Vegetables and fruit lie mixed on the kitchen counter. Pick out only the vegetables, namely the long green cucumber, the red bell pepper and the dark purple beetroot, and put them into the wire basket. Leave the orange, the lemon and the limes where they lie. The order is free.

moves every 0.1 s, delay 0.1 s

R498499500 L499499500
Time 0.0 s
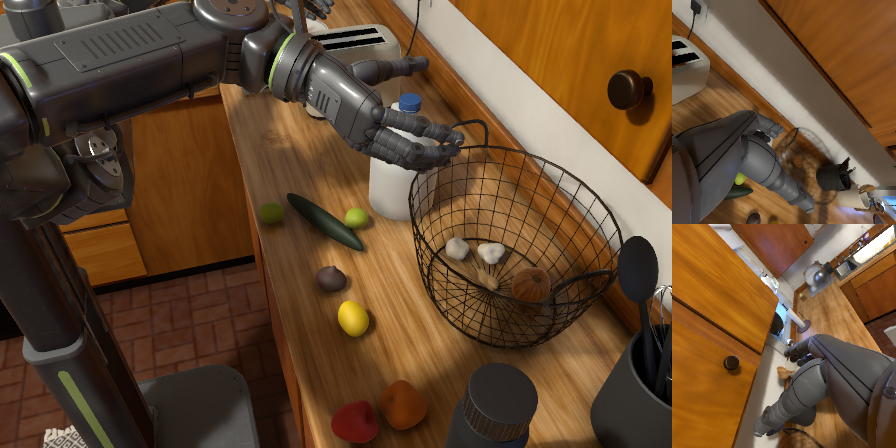C544 R524572362595516525520526406080t513490603i518589604m503590605r489590602l476588586e421561326 L490601492559523422435456438081t513510603i518411604m503411605r489410602l476412586e405618561

R499502500501500501500
R501511501506498503500
R505527503516496507500e507511491
R508546507528493513500e512519486
R509564515542491519500e517528481
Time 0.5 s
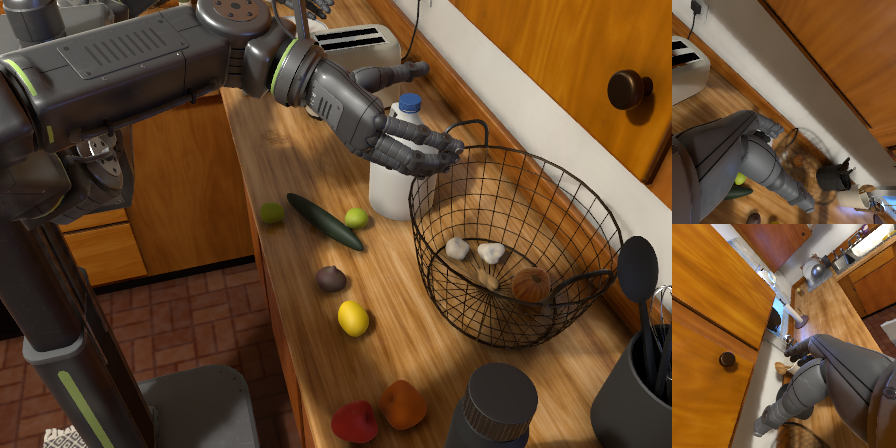C544 R525577363594518530522537409080t513490603i518589604m503590605r489590602l476588586e423565323 L490601493559523422435456438081t513510603i518411604m503411605r489410602l476412586e405618561

R507578527555490524500e523539477
R502584542568491529500e528550475
R497581557579494533500e532560476 L498500499
R493571570588498539500e536570479
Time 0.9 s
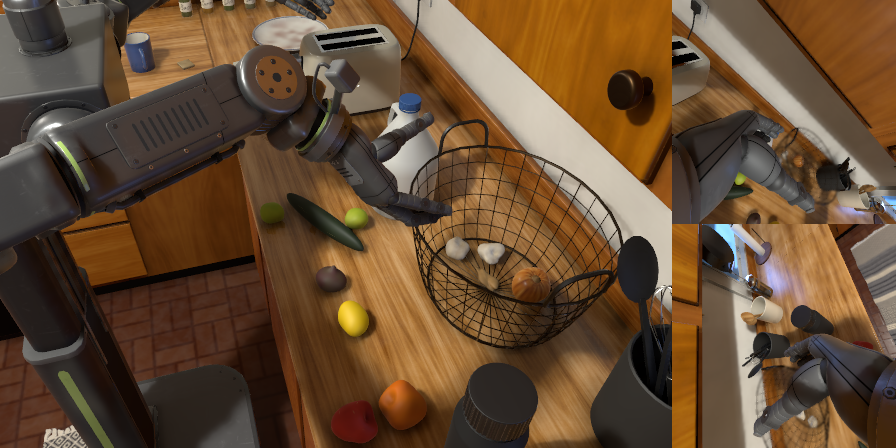C544 R527600371586517549514583445080t513490603i518589604m503590605r490590602l476588586e429575317 L490601492559523422435456438081t513510603i518411604m503411605r489410602l476412586e405618561

R492558577595503545500e540579486
R494547577598510552500
R500540572596516560500
R506543566590521569500e541590515
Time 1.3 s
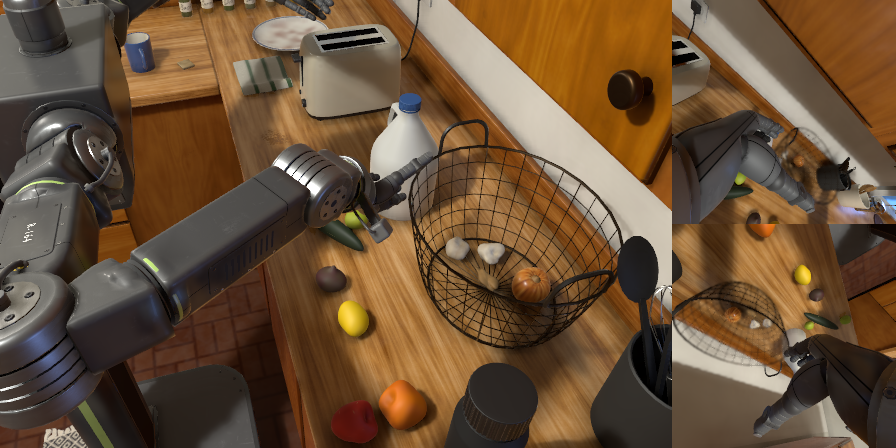C544 R526623399584498554463571560080t513490603i518589604m503590605r490590602l476588586e445607312 L490601492559523423435456438081t513510603i518411604m503411605r489410602l476412586e405618561

R508553562581524576500
R504567564569524582500
R492580568556522585500e531579544
R475587573543518584500e525572549
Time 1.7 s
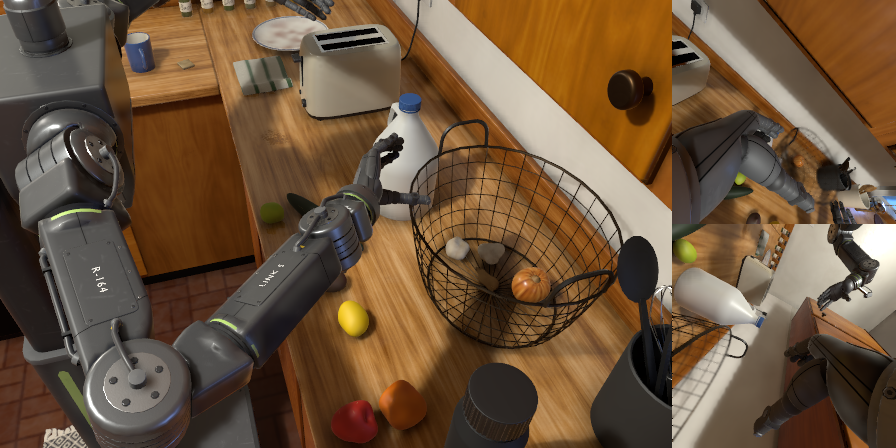C544 R529640417587527541468468589080t513490603i518589604m503590605r490590602l476588586e455629318 L490601492559523423435456438081t513510603i518411604m503411605r489410602l476412586e405618561

R457589574529513581500e519563551
R442581572518508574500
R433568565510503565500
R432552554504500554500
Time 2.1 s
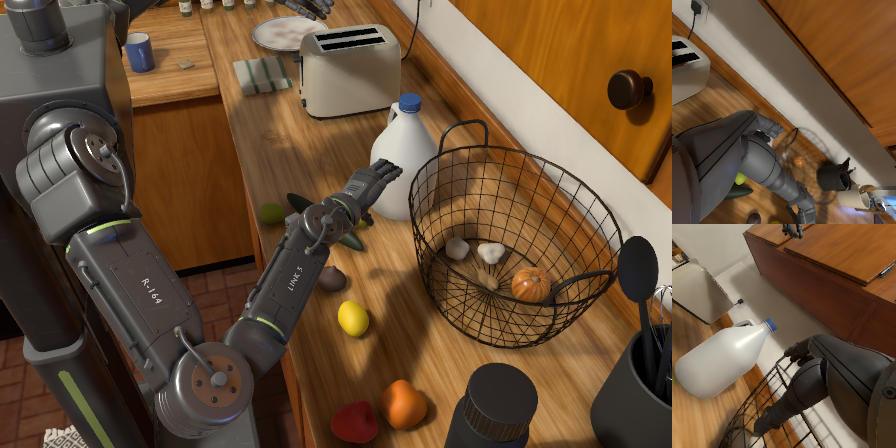C544 R513674445536578551545438564080t513490603i518589604m503590605r490590602l476588586e463656339 L490601493559523423435456438081t513510603i518411604m503411605r489410602l476412586e405617561

R441537541500498541500
R456523527499497528500
R475512514499498515500
R489504505
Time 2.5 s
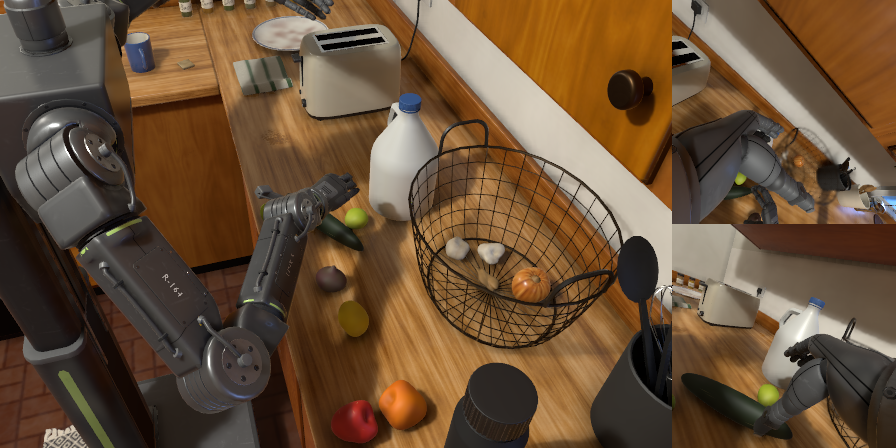C544 R493687460495585553567464564080t513490603i518589604m503590605r490590602l476588586e465662348 L489601493559523423435456438081t513510603i518411604m503411605r489410602l476412586e405618561

hold
hold
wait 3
R499499498
hold
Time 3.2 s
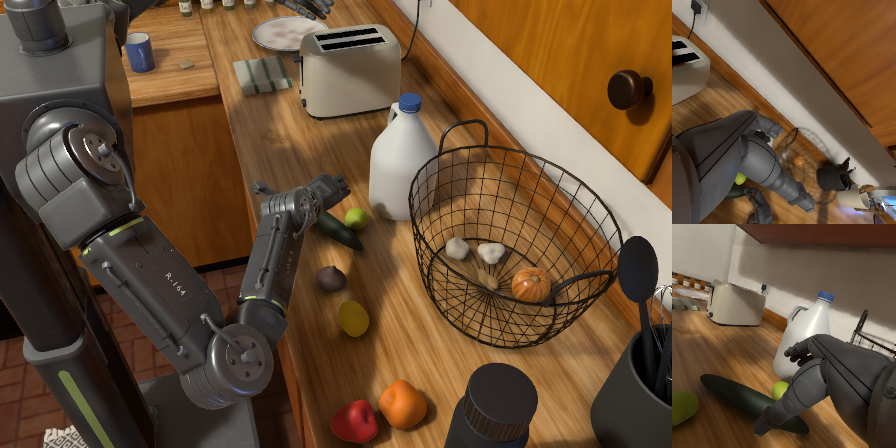C544 R492688460493585552568466565080t513490603i518589604m503590605r490590602l476588586e465662348 L489601493559523422435456438081t513510603i518411604m503411605r489410602l476412586e405618561

hold
hold
R497509506t500502501i500498501m500497500r500497500l500498501
R496519513t500508501i500492501m500492500r500492500l500494503
R494530521500500501500i500491501m500498500r500494500l500496502
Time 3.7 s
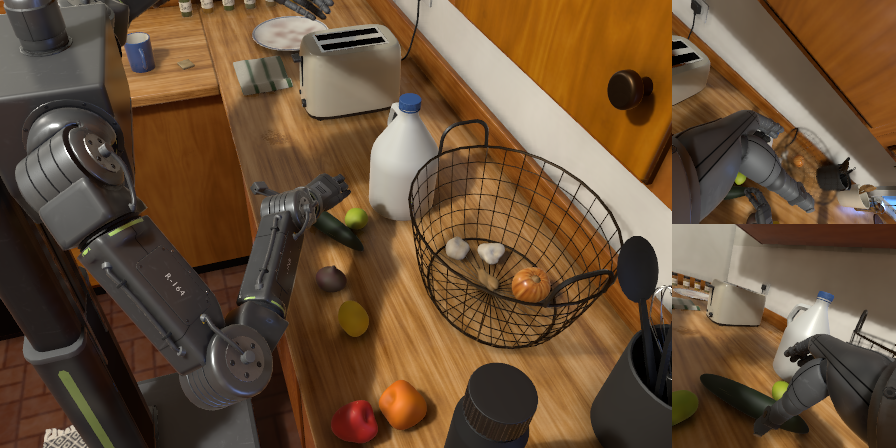C544 R492689461493585552568466565080t513491604i518588605m503588605r490588602l477587586e464664350 L489601492559523422435456438081t513510603i518411604m503411605r489410602l476412586e405618561

R494536526t500508502i500495501m500497500r500494500l500495502
R494539527t500502500i500500499m500498500r500498500l500503499
R494538526499499500500t500504500i500497500m500495500r500495500l500499501
R494533522t500501499m500495500l500497502 L499499499
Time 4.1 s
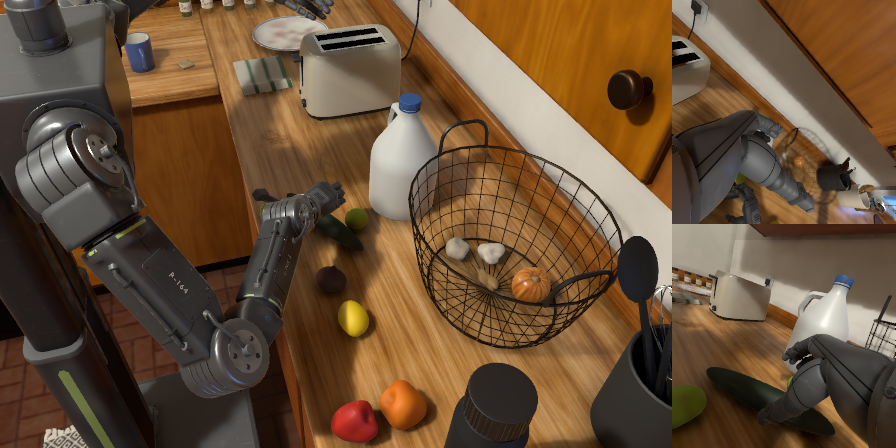C544 R490702470492585552568467565071t513499605i518581605m503584605r490582602l476584588e461671359 L489601493559523423435456438081t513510603i518411604m503411605r489410602l476412586e405618561

R495528518t500502499i500495500m500495500r500495500l500493503
R496521513t500504500i500496500m500495500r500496500l500497502
R497516509m500495500l500497501
R498509505t500508500i500497500m500498500
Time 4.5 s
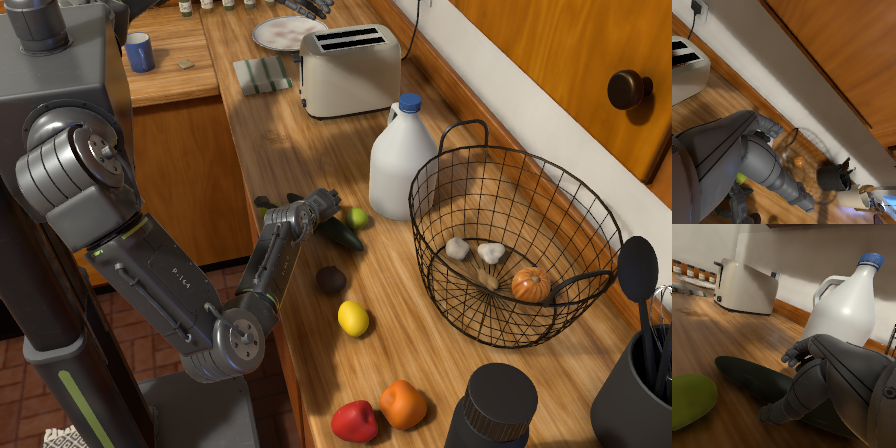C544 R489711476491585551568467566062t513502604i518576605m503577605r490576602l476579590e459675366 L490601493559523422435456438081t513510603i518411604m503411605r489410602l476412586e405618561

Rt500501500i500499500m500498500
Rt500506500i500496500m500498500l500501500
Rt500501500i500497500m500497500r500497500l500498500
Rt500504500i500495500m500495500r500495500l500496500
